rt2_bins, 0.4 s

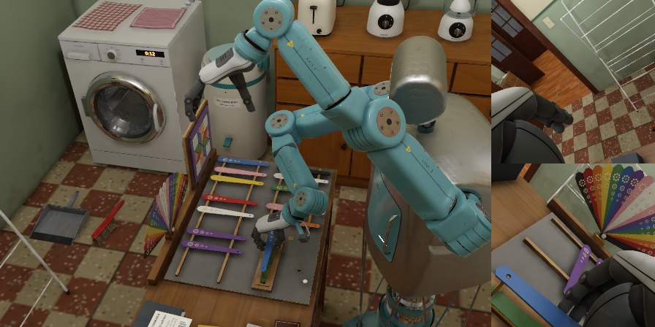R 428 -65 83, 2 -5 -100, 92 -38 4, 18, tips 15 30 124, 24 62 125, 7 63 125. L 534 51 636, 0 0 -100, -100 0 0, 96, tips 15 12 123, 21 -106 124, 4 -106 125. Base. Camera 574 944 1225, -7 -77 -63, -99 12 -4

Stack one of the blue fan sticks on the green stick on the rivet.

0 128 128 126 128 128 128 246 128 128 128 128 128 128 128 128 128 128 128 128 128 128 128 0 128 128 128 128 128 128 128 128 128 128 128 128
